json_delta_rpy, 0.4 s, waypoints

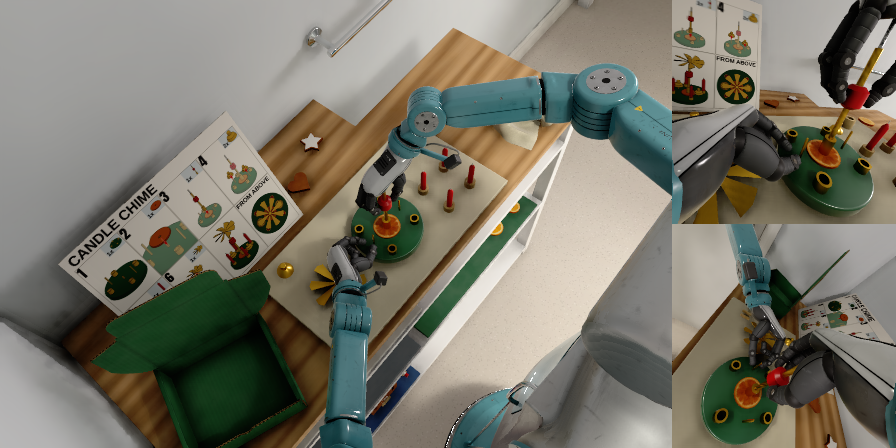R 557 -54 990, 1 0 -100, 26 97 0, 27, tips 15 26 124, 24 68 125, 6 67 126. L 552 13 890, 10 -80 -59, -99 -11 -3, 3, tips 20 -33 123, 18 -59 123, 6 -44 73. Base. Camera 117 328 2027, 40 -24 -88, -69 -72 -12

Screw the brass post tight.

{"right": {"position": {"x": 1.3, "y": 1.0, "z": -1.7}, "rotation": {"roll": 0.2, "pitch": 0.2, "yaw": 12.6}, "grip": 0.23, "thumb": {"thumb_x": 0.1, "thumb_y": -0.3, "thumb_z": 0.1}, "index": {"index_x": 0.0, "index_y": -5.4, "index_z": 0.0}, "middle": {"middle_x": 0.0, "middle_y": -2.9, "middle_z": -0.1}}, "left": {"position": {"x": -4.0, "y": 2.3, "z": -20.3}, "rotation": {"roll": 1.6, "pitch": 1.7, "yaw": 0.1}, "grip": 0.14, "thumb": {"thumb_x": -5.3, "thumb_y": 6.5, "thumb_z": 1.5}, "index": {"index_x": -3.1, "index_y": -6.9, "index_z": 2.3}, "middle": {"middle_x": 0.0, "middle_y": -0.1, "middle_z": -1.3}}, "base": {"forward": 0.1, "left": 0.2, "turn_left": 0.0}}
